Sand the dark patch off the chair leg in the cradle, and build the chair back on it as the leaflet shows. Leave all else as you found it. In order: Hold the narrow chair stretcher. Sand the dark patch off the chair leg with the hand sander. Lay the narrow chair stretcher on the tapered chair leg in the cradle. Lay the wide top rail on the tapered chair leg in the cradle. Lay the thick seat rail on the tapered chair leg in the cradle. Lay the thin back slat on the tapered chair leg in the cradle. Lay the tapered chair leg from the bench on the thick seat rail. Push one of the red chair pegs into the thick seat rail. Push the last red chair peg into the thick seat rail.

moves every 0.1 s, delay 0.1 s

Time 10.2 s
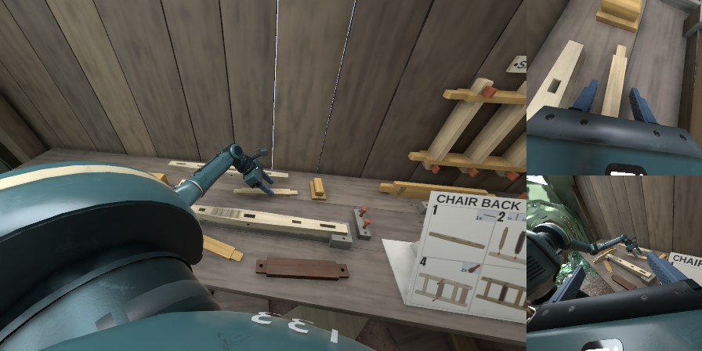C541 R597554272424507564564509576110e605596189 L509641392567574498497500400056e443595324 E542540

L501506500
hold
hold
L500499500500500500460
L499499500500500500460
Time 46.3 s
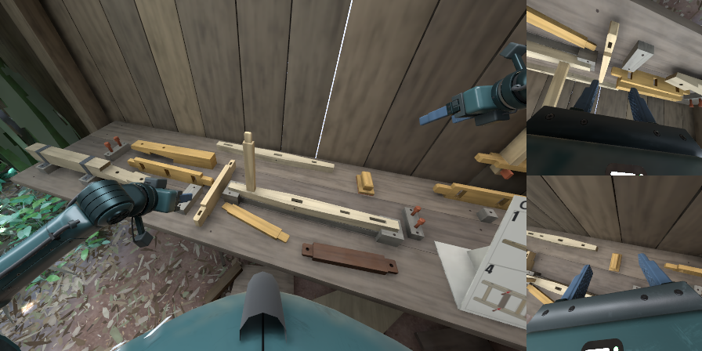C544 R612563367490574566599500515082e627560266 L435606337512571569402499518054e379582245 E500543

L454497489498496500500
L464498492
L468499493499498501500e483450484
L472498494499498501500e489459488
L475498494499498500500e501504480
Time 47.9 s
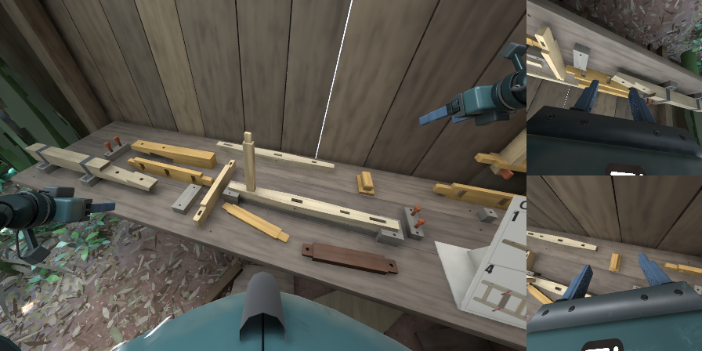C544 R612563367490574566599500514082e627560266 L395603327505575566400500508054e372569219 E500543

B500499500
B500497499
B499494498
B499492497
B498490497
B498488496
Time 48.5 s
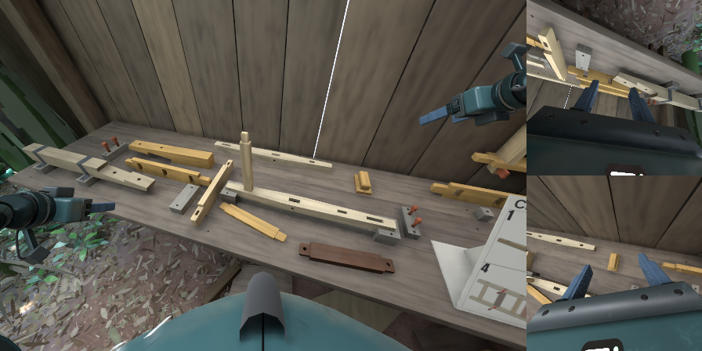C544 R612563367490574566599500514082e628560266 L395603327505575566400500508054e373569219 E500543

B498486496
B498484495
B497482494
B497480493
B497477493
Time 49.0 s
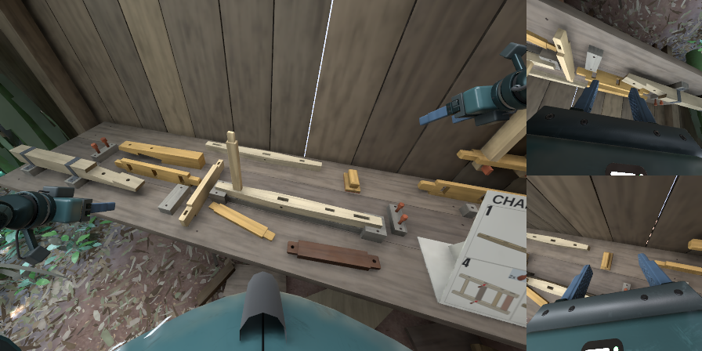C544 R612563367490574566599500514082e627560266 L395604327505575566400500508054e373569219 E500543

B497475493
B496474492
B496473491
B495471491
B495469491
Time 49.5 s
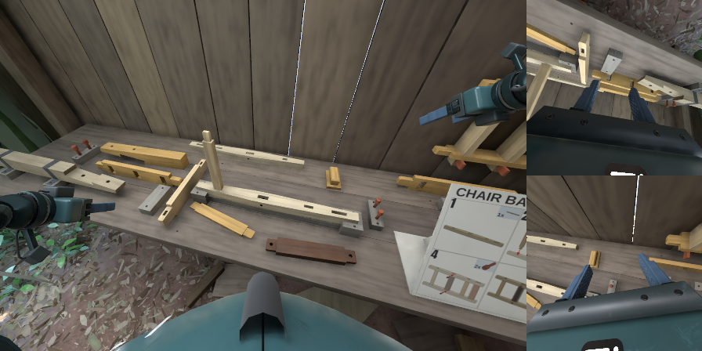C544 R612563367490574566599500514082e627560266 L395604327505575566400500508054e373569219 E500543

B495468490
B495466489
B495465489
B495464488
B494464488
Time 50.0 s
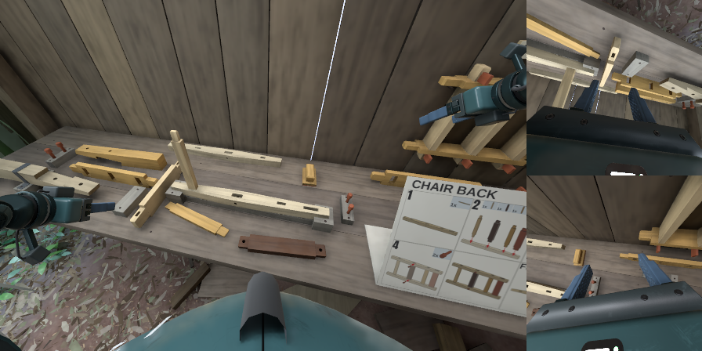C544 R612563367490574566599500514082e629560265 L395603327505575566400500508054e374569219 E500543

B494463488
B494461488
B494461488
B494460488
B494460487
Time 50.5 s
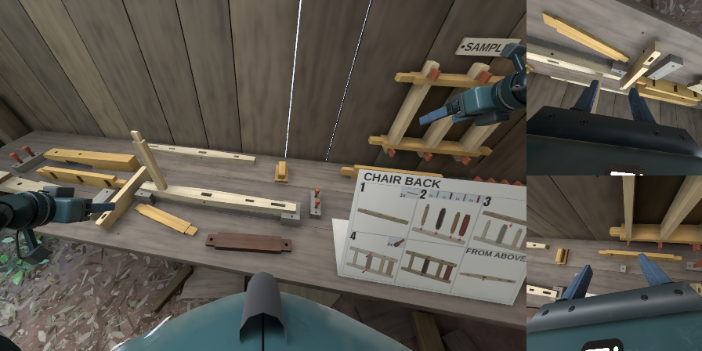C544 R612563367490574566599500514082e627560266 L395603327505575566400499508054e372569219 E500543

B494460487
B494460487
B494459487
B494459487
B494459487
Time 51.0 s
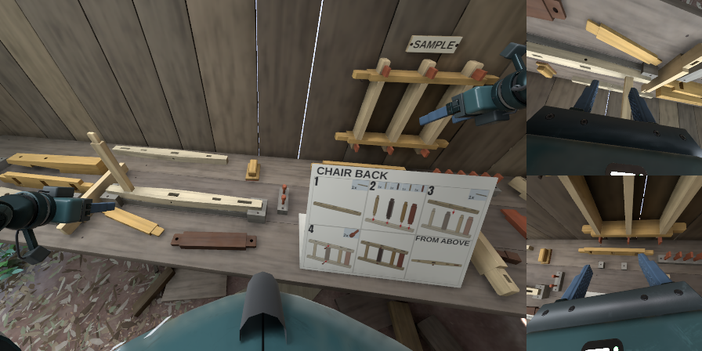C544 R612563367490574566599500514082e630560265 L395604327505575566400500508054e375569219 E500543

B494460488
B494460488
B494461488
B494461487
B494463488
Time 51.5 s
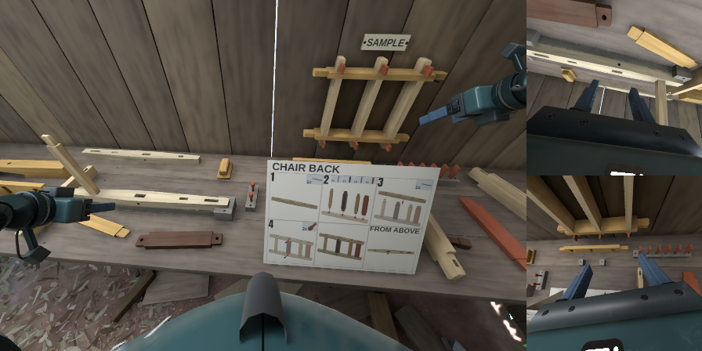C544 R612563367490574566599500514082e627560266 L395604327505575566400500508054e373569219 E500543

B494464488
B495465489
B495465489
B495466490
B495468490
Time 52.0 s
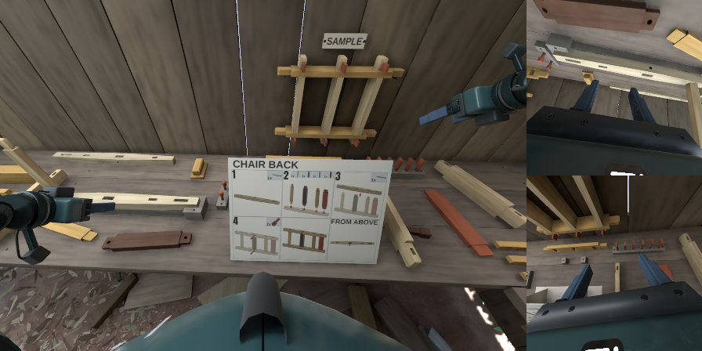C544 R612563367490574566599500514082e629560265 L395604327505575566400500508054e374569219 E500543

B495470490
B496471491
B496473492
B496475492
B496476492
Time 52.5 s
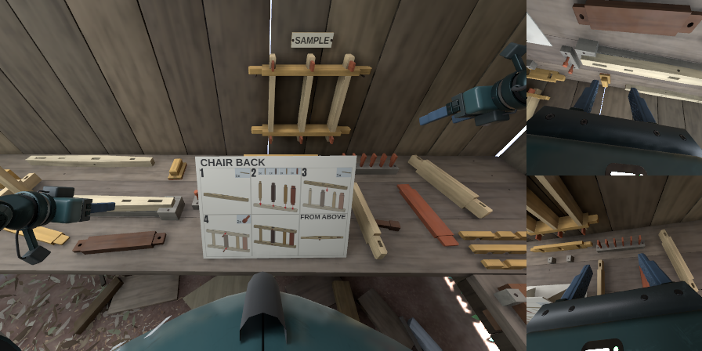C544 R612563367490574566599500514082e627560266 L395603327505575566400499508054e372569219 E500543

B497478493
B498480494
B498482494
B498484495
B498487496
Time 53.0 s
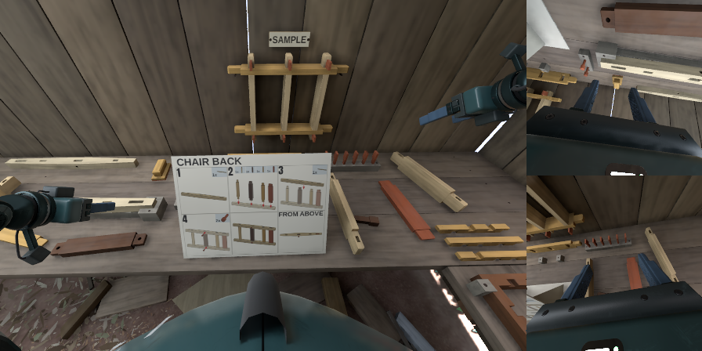C544 R612563367490574566599500514082e627560266 L395603327505575566400500508054e372569219 E500543

B498489497
B498491497
B499493497
B499495498
hold
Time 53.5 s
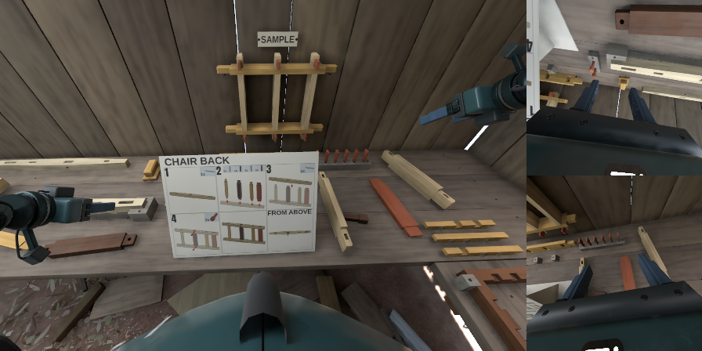C544 R612563367490574566599500514082e627560266 L395603327505575566400499508054e373569219 E500543

hold
hold
hold
hold
R501514500
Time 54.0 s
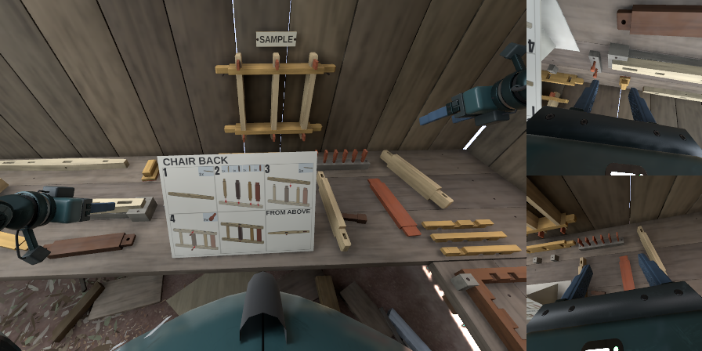C544 R612563367490574566599500514082e627560266 L395603327505575566400500508054e373569219 E500543

R502530499
R503547499
R504557499
R504562499
R504562499
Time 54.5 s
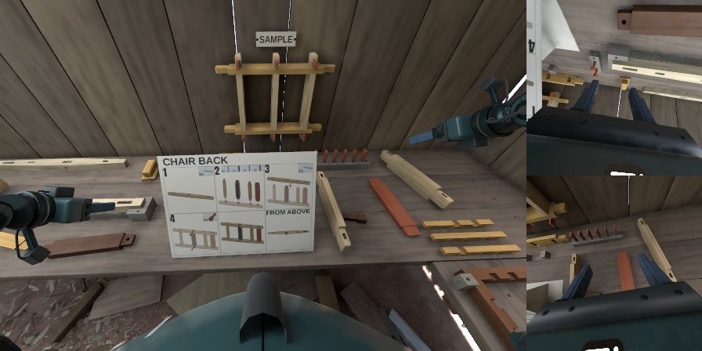C544 R614585367490574566599500514082e629565258 L395603327505575566400500508054e372569219 E500543

R504561499
R504562499500501500500
R504555499
R503545499
R503532499
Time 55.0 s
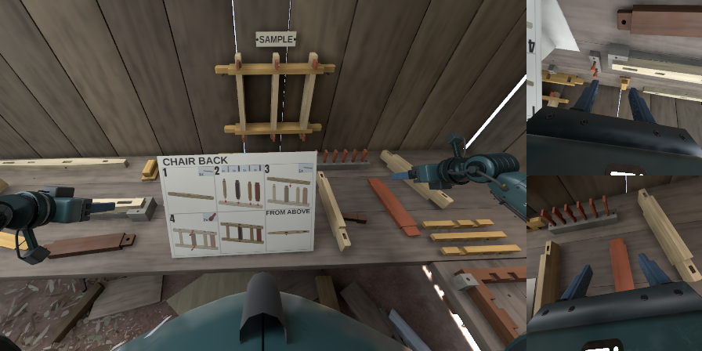C544 R616614366491574567599500514082e627573255 L395603327505575566400500508054e372569219 E500543

R502521499
R501511500
hold
hold
R500500500
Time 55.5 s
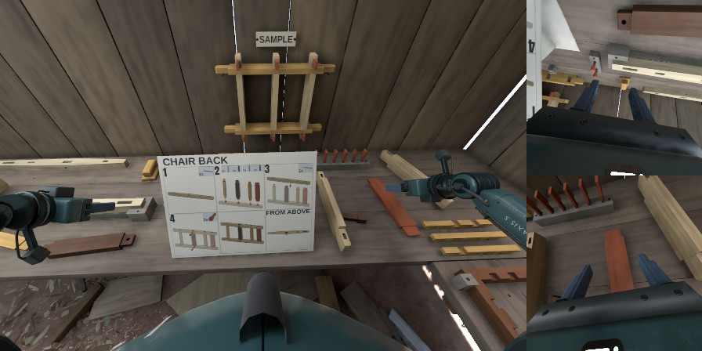C544 R617624366491574567599500513082e625576255 L395603327505575566400500508054e373569219 E500543

hold
hold
R500509503
R499520506499501500500
R499529509
R500532510500501500500
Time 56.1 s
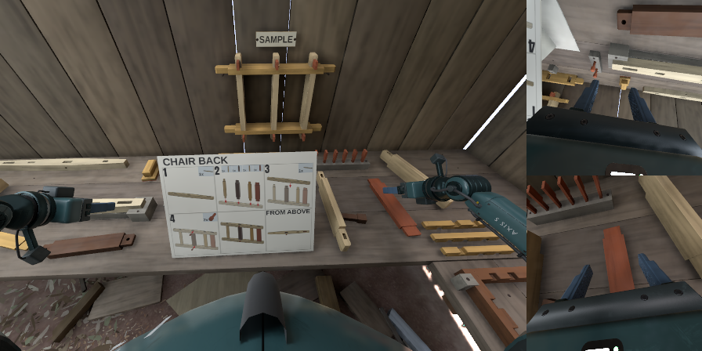C544 R616630367491575566599500513082e623579256 L395603327505575566400500508054e372569219 E500543

R500529507
R500522505
R500515504
R500511502
R500506501
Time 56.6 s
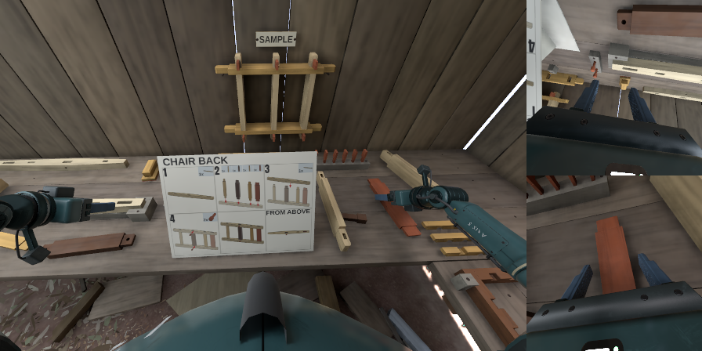C544 R616643371492574566599500512082e617585261 L395603327505575566400500508054e373569219 E500543

hold
hold
R500500500500500500460
R500500500500500500460
R500500500500500500460
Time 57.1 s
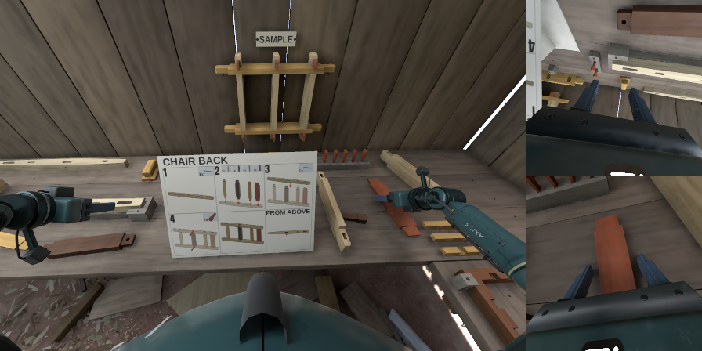C544 R616643371492574566599500512069e616586262 L395603327505575566400500508054e372569219 E500543

R500500500500500500460
R500500500500500500460
R500500500500500500490
R500500500500500500490
R500500500500500500490
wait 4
R500485500
R500469500
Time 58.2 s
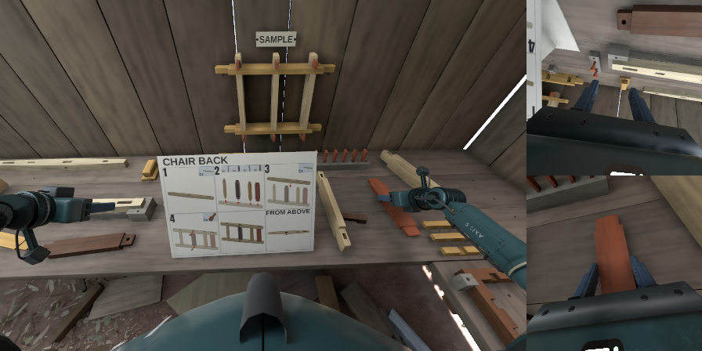C544 R616643371492574566599500512055e616586262 L395603327505575566400500508054e372569219 E500543

R500452500500500499500
R498442499500498498500
R494438499500494494500
R489439498500490490500
R484440498500485485500
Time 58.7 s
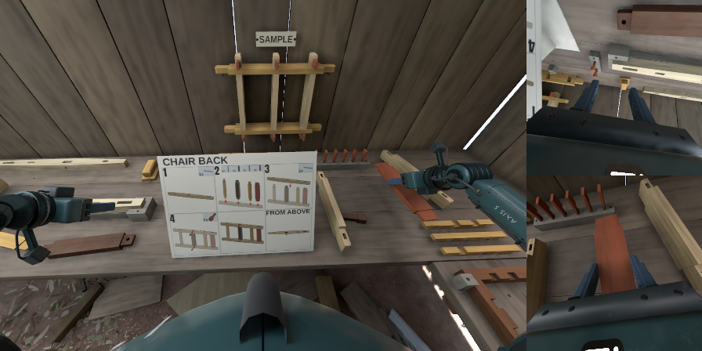C544 R614615370493575566598494518055e625573260 L395603327505575566400500508054e372569219 E500543

R481442498499482482500
R480442498499481481500
R480442498500481481500
R480441498500481481500
R480442498500481481500
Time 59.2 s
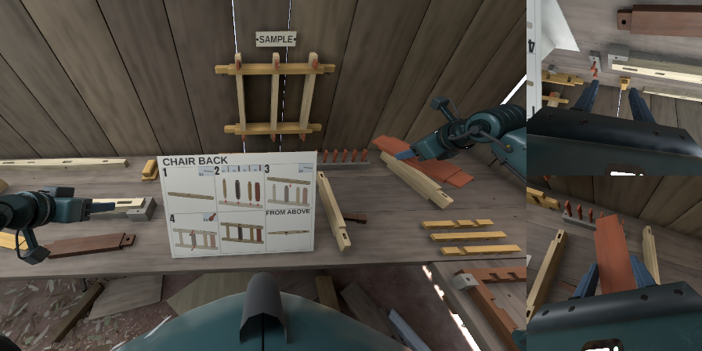C544 R604583369497577564579463548055e626563267 L395603327505575566400500508054e372569219 E500543

R480441499500481481500
R479440499500481480500
R480441498500481481500
R479440498500480480500
R478442498500480480500
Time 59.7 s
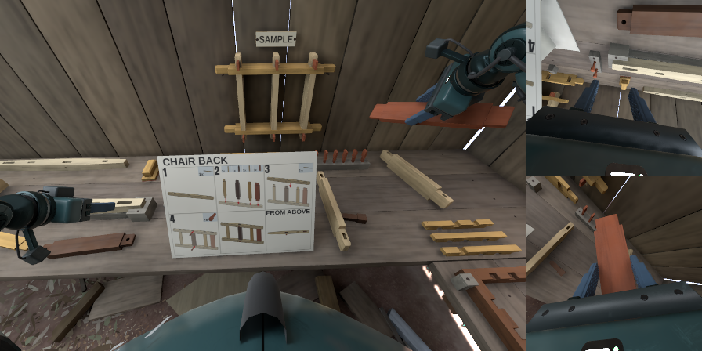C544 R595555368501577564544443569055e622554278 L395603327505575566400500508054e372569219 E500543

R473445498500480479500
R463456497500480479500
R451467496500478478500
R443483495500479478500e480477518
R439494495500480479500e481474514
